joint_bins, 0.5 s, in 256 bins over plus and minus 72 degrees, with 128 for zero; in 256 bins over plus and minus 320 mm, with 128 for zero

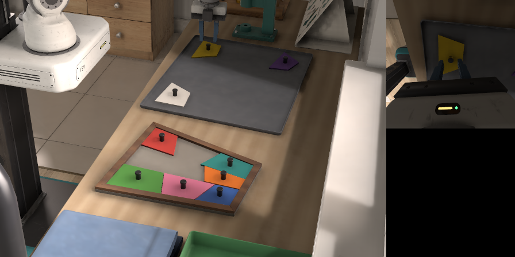R joints -44 44 105 0 31 -53, 441 367 54, 0 1 -100, 99 11 0, 34. Torso joints 542. Base. Camera 895 -1499 984, -21 80 -56, 96 27 1

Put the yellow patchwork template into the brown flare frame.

128 133 127 128 124 128 66 128 128 128 128
